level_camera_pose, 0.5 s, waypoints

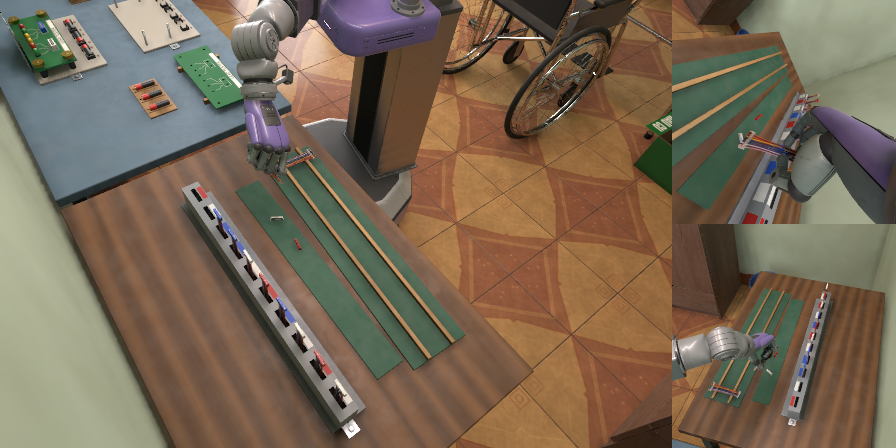R -97 666 594, -33 91 -24, 60 1 -80, 0, tips 17 33 104, 18 61 104, 7 34 81, -9 30 74, -18 31 66. Base. Camera 1593, 6 81 58, 100 -7 0
R476666399467591476560501420000t500500500i500500500m500500500r500500500l500500500 B500500500

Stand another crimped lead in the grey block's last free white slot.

R459665391443569456562501422000t500501499i500498499r500500499l501500500
